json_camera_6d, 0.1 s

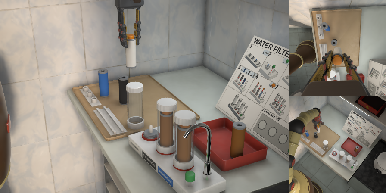R -51 -202 1394, 1 90 43, 92 -19 36, 35. Base. Camera 1471, -1 -91 -42
{"arm": {"position": [-0.051, -0.202, 1.394], "rotation": [-0.400, -0.392, 0.828, 0.916, -0.185, 0.355], "gripper": 0.035}, "base": [0.000, 0.000, 0.000]}

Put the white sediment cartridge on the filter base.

{"arm": {"position": [-0.038, -0.192, 1.339], "rotation": [-0.400, -0.384, 0.832, 0.916, -0.180, 0.358], "gripper": 0.001}, "base": [0.000, 0.000, 0.000]}
